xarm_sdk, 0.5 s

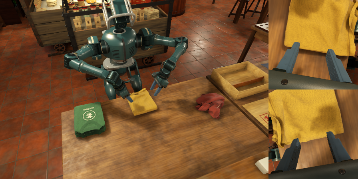R 527 -79 909, 0 44 -90, 100 -1 0, 51. L 527 90 911, 0 -44 -90, -100 0 0, 51. Base. Camera 1263 -277 1691, -70 22 -68, 32 95 -2
right.set_servo_cartesian([527.0, -78.7, 909.4, 180.0, -26.0, 89.7])
right.set_gripper_position(393)
left.set_servo_cartesian([526.7, 89.9, 910.7, -179.8, -26.0, -90.3])
left.set_gripper_position(394)
base.move(0.0, 0.0, 0.0)

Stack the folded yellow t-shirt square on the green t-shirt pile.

right.set_servo_cartesian([576.1, -67.2, 889.6, 182.2, -26.0, 88.5])
left.set_servo_cartesian([576.5, 77.1, 890.4, -182.0, -26.0, -89.0])
